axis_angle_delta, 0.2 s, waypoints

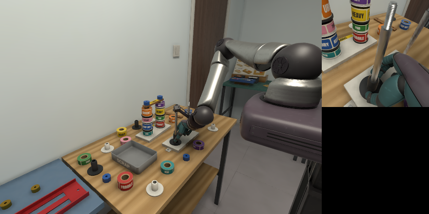R 457 -14 847, 41 23 -88, 50 -87 1, 38, tips 15 20 124, 24 73 125, 6 73 125, -10 40 63, -22 40 56. Base. Camera 61 599 1283, 59 -73 -35, -78 -63 0

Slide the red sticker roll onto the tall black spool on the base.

position: 0.0 -0.1 1.7; rotation: 0.00 0.02 1.00 3.5; gripper: 4.5; thumb: 0.0 -0.5 0.0; index: -0.1 0.5 0.0; middle: 0.1 0.5 0.0; ring: 0.0 0.0 0.2; little: 0.0 0.0 0.2
